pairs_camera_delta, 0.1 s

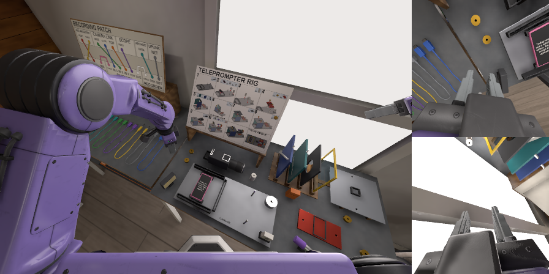R 607 -87 538, -20 15 97, -93 28 -23, 44. L -159 48 694, -1 63 78, 43 71 -57, 29. Base. Head 0 52. Camera 1530, 0 -62 -78

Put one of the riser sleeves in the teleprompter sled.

R: position x=+8 y=+50 z=+61 rotation rx=+0.5 ry=+1.0 rz=+1.2 | L: position x=+0 y=+0 z=+0 rotation rx=+0.0 ry=+0.0 rz=+0.0 | base forward=+0 left=+0 turn_left=+0.0
